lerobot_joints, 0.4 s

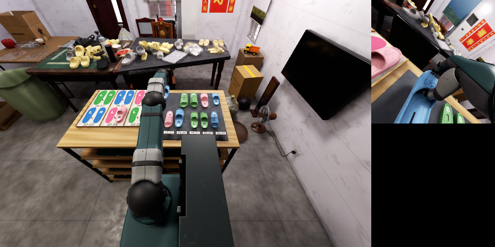R joints 88 69 39 28 1, 108 -819 108, 2 -13 -99, 2 -99 13, 39, tips 15 20 124, 21 74 126, 4 74 125. Torso joints 599. Base. Head -90 50. Camera -60 95 746, 0 -64 -77, -100 0 0
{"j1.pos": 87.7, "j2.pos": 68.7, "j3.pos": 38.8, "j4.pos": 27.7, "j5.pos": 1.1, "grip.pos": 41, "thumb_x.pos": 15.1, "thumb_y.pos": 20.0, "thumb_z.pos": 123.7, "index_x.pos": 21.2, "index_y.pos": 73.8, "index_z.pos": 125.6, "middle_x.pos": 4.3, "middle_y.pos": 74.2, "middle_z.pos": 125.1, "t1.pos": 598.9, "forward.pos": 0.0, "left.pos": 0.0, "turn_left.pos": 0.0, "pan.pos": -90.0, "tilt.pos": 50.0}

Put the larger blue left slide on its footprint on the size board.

{"j1.pos": 87.6, "j2.pos": 74.7, "j3.pos": 25.1, "j4.pos": 33.8, "j5.pos": 1.7, "grip.pos": 25, "thumb_x.pos": 15.7, "thumb_y.pos": 28.0, "thumb_z.pos": 123.0, "index_x.pos": 21.0, "index_y.pos": 65.1, "index_z.pos": 124.3, "middle_x.pos": 4.4, "middle_y.pos": 68.3, "middle_z.pos": 124.1, "t1.pos": 598.9, "forward.pos": 0.0, "left.pos": 0.0, "turn_left.pos": 0.0, "pan.pos": -89.9, "tilt.pos": 50.0}
